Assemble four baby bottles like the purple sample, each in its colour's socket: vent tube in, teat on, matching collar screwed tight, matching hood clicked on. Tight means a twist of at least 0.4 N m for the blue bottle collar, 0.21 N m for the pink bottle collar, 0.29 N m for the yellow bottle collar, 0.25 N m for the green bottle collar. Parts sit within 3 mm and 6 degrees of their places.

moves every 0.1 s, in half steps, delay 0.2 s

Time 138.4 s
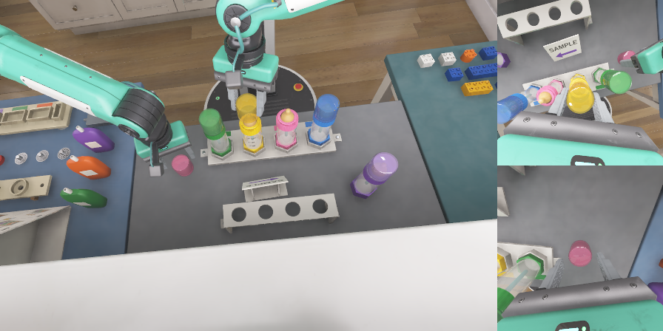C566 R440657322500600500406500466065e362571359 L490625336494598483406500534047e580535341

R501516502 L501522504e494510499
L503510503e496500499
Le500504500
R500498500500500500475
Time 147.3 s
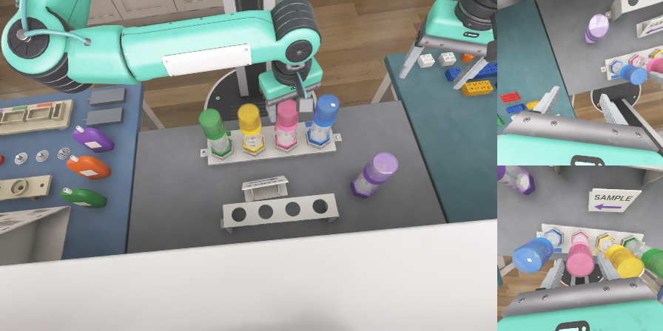C566 R511631337499600500406499466065e419571332 L575606336500600500406500534081e643526395

R475420459
R456440439500500500515
R427456453
R410468479
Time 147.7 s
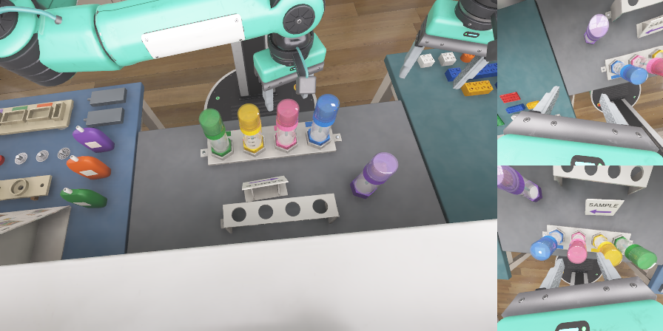C566 R510616334500600500406500466065e417562330 L575606336500600500406500534081e643526395

R421478503
R444484511
R471492509
hold
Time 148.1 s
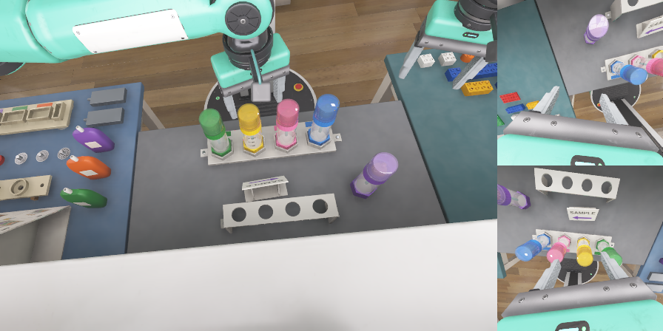C566 R493607327500600500406500466080e401557332 L575606336500600500406500534081e643526395

hold
hold
hold
hold
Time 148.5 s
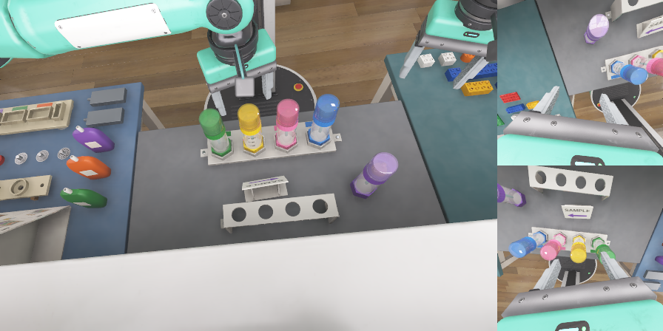C566 R489606328500600500406500466080e398557333 L575606336500600500406500534081e643526395

hold
hold
hold
hold
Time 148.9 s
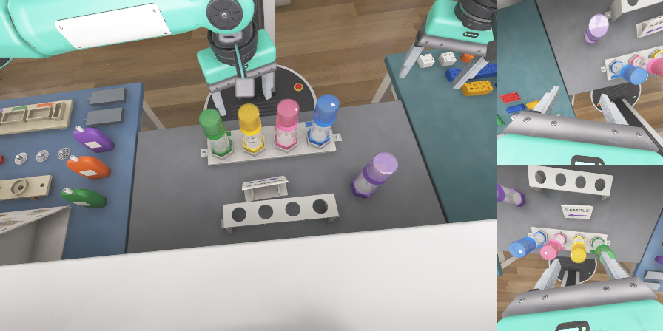C566 R489606328500600500406500466080e398557333 L575606336500600500406500534081e643526395

hold
hold
hold
hold
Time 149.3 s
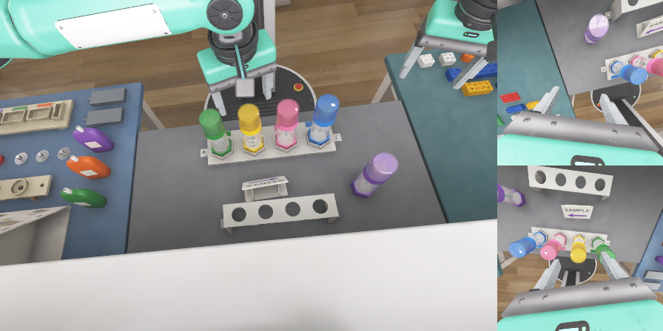C566 R489606328500600500406500466080e398557333 L575606336500600500406500534081e643526395

done
